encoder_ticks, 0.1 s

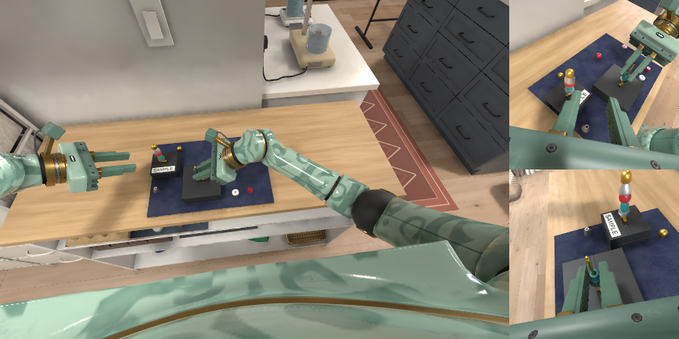R joints 33 8 -52 79 -129 60 -68, 429 111 85, 7 81 -58, 100 -7 2, 15. L joints 16 69 -34 107 120 -43 132, 433 269 169, 41 -71 -58, -87 -49 -1, 34. Torso joints 448. Base. Camera 101 -9 620, 51 -7 -86, -13 -99 0
2425,2143,1452,2948,584,2729,1276,15,2233,2834,1657,3268,3418,1560,3552,34,448,0,0,2048

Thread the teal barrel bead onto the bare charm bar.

2428,2144,1449,2950,579,2733,1282,29,2233,2833,1657,3268,3418,1560,3552,34,448,0,0,2048
